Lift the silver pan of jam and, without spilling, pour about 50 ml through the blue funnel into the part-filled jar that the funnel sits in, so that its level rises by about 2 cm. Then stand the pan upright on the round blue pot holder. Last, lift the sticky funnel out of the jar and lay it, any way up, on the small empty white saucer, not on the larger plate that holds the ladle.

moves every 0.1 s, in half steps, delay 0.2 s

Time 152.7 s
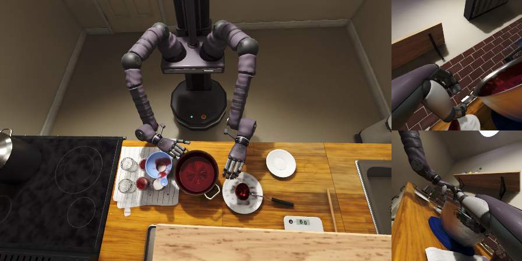C566 R466737316567563460555423469000t559614587i521545588m505545578r489539580l472541555e402677424 L518720287467562428525579556032t515481639i521435640m504434641r488434636l473431621e548665423

R504502505503522501500r500500498
R503502503503524501500r500500498
R501504502505520502500r500500498
R499502503505512502500i500499497r500500498
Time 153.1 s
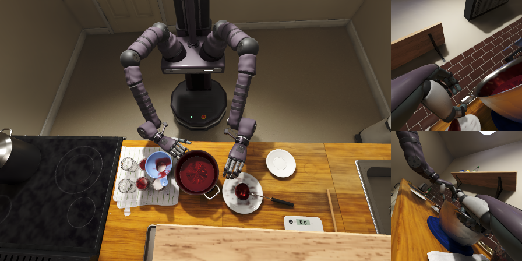C566 R467737316562563453551422464000t559614587i521545587m505545577r489539578l472541556e401673425 L518720287467561428525579556032t515481639i521435640m504434641r488434636l473431621e548665423

R499502503r500500498
Ri500499497r500500498
hold
Rr500500498
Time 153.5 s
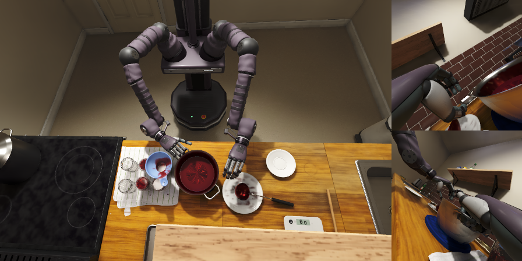C566 R466737316560563451549422461000t559614587i521544586m505545577r489540576l472541555e401671426 L518720287467562428525579556032t515481639i521435640m504434641r488434636l473431621e548665423

hold
R499502503503498503500 L500496504500502500500
R498502505503492503500r500500498
R499502507503484501500l500500499 L499496507500504500500
R498502510503474501500 L496498511500504500500
R498502516503472501500r500500498 L496498515500506500500
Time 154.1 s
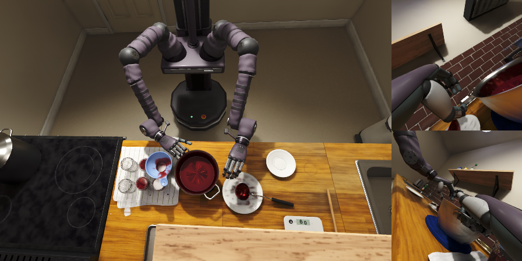C566 R466737316562563453551422463000t559614587i521544587m505545577r489540575l472541555e401672426 L518720288467562429526579556032t515481639i521435640m504434641r488434636l473431621e548665423

R501502522505472502500r500500498 L494496516
R502502530505478502500r500500498l499500499 L496496515498506501500
R504502533r500500498 L494496516498506501500
R503502538503490501500 L496496515500506500500
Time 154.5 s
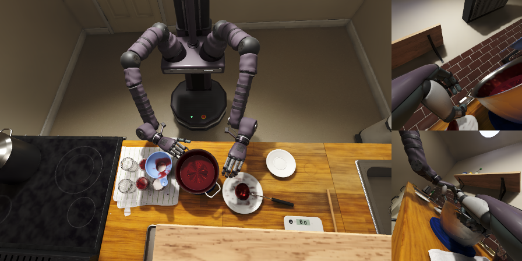C566 R466737318567563462556423470000t559614587i521545588m505545577r489540574l472541554e401676424 L517720290464562430527579555032t515481639i521435640m504434641r488434636l473431621e549664424

R503502538503492501500r500500498 L496496515500506500500
R502502539 L495496513500506500500
R501502537505492502500r500500498 L495498513500506500500
R502502534 L497498512500506500500
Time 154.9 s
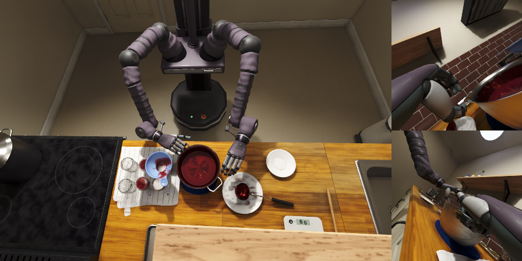C566 R467737324569563464557422472000t559614587i521545588m505545577r489539573l471541554e399673426 L516720292462561431529579554032t515481639i521435640m504434641r488434636l473431621e551664425

R501502528 L497496512
R501504523r500500498
hold
hold
